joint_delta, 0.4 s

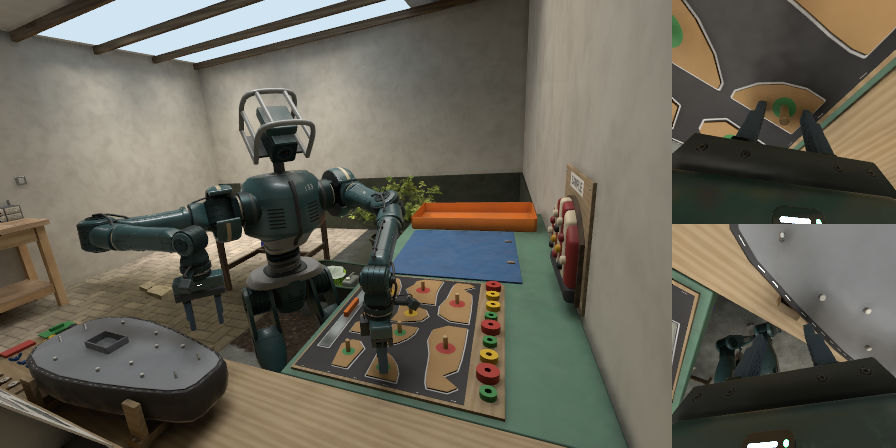R joints 119 83 -119 129 -88 88 -127, 328 -337 149, 0 -1 -100, -14 -99 1, 54. L joints 89 -1 -116 48 107 -70 107, 567 9 32, 0 0 -100, 87 -49 0, 48. Torso joints 398. Base. Camera 1158 -375 559, -86 44 -25, 47 88 -10

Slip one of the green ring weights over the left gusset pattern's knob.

R494481498496501488525500 L559531501547533471472500 B500500500
